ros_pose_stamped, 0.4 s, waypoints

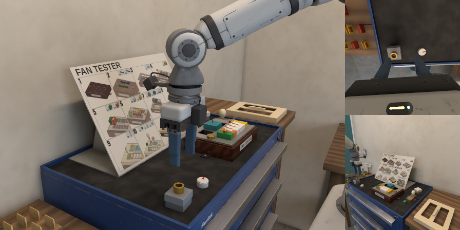R 403 341 109, 1 -1 -100, 14 -99 1, 57. Camera 48 828 389, 59 -75 -30, -78 -62 1
pose: {position: {x: 0.4025, y: 0.3406, z: 0.1086}, orientation: {x: 0.998, y: 0.070, z: 0.006, w: 0.003}}
gripper: {position: 0.0570}

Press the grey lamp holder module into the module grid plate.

pose: {position: {x: 0.3929, y: 0.3678, z: 0.0817}, orientation: {x: 0.997, y: 0.071, z: 0.001, w: 0.000}}
